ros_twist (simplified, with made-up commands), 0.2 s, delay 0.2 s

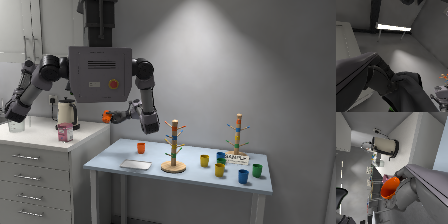R 479 -88 1096, -25 95 17, 78 30 -54, 39, tips 16 19 124, 23 72 125, 5 74 126, -12 43 56, -28 40 51. L 481 129 1385, 13 -89 -44, -6 44 -90, 3, tips 18 -30 125, 21 -51 126, 5 -46 125, -12 -43 56, -28 -40 51. Base. Camera -1490 171 1568, 92 -33 -22, -33 -94 3

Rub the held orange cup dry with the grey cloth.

right_twist: {linear: {x: -0.012, y: -0.044, z: -0.266}, angular: {x: -0.56, y: -0.76, z: -0.40}}
right_gripper: {position: 0.024}
right_thumb: {thumb_x: 0.000, thumb_y: 0.000, thumb_z: 0.000}
right_index: {index_x: 0.000, index_y: 0.000, index_z: 0.000}
right_middle: {middle_x: 0.000, middle_y: 0.000, middle_z: 0.000}
right_ring: {ring_x: 0.000, ring_y: 0.000, ring_z: 0.000}
right_little: {little_x: 0.000, little_y: 0.000, little_z: 0.000}
left_twist: {linear: {x: 0.000, y: 0.000, z: 0.000}, angular: {x: 0.00, y: 0.00, z: 0.00}}
left_gripper: {position: 0.000}
left_thumb: {thumb_x: 0.000, thumb_y: 0.000, thumb_z: 0.000}
left_index: {index_x: 0.000, index_y: 0.000, index_z: 0.000}
left_middle: {middle_x: 0.000, middle_y: 0.000, middle_z: 0.000}
left_ring: {ring_x: 0.000, ring_y: 0.000, ring_z: 0.000}
left_little: {little_x: 0.000, little_y: 0.000, little_z: 0.000}
cmd_vel: {linear: {x: 0.000, y: 0.000}, angular: {z: 0.00}}
